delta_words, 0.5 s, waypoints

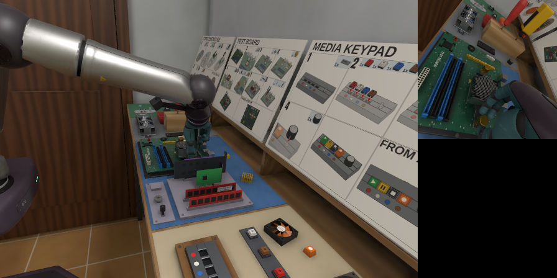R -33 321 658, 0 100 -1, -4 1 100, 16, tips 15 31 125, 24 62 126, 6 63 125, -10 40 66, -22 39 60. Base. Camera 372, 2 38 92, 100 -6 0

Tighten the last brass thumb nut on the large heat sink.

R right 1 down 3 near 1 ccw 50 tipleft 1 close 16t501517494i499490497m500494497r500500497l501500497 B500500500
